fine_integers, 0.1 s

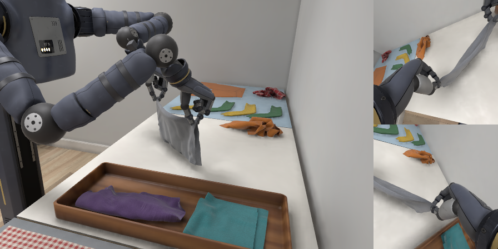R 610 -53 154, -2 8 -100, 70 71 4, 0, tips 16 40 122, 16 56 124, 7 45 63, -10 43 56, -22 42 51. L 423 134 155, 0 -12 -99, -91 -42 4, 0, tips 17 -41 123, 16 -55 124, 7 -45 63, -10 -43 56, -22 -42 51. Base. Camera 780 -745 401, -25 91 -34, 96 28 4
61037,-5301,15376,-11742,-28572,-946,0,1646,4046,12234,1648,5616,12363,675,4491,6281,-1000,4313,5576,-2197,4200,5070,42321,13449,15479,25678,-16356,1011,0,1653,-4099,12292,1649,-5524,12383,680,-4454,6253,-984,-4318,5609,-2171,-4167,5107,0,0,0

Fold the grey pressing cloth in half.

61912,-4092,13459,-11748,-28560,-983,0,1635,5113,11828,1830,4518,11943,672,4492,6270,-1011,4338,5564,-2138,4130,5117,43101,14667,13464,25895,-16022,1028,0,1669,-5307,11799,1859,-4328,11885,675,-4460,6299,-995,-4343,5599,-2132,-4167,5100,0,0,1
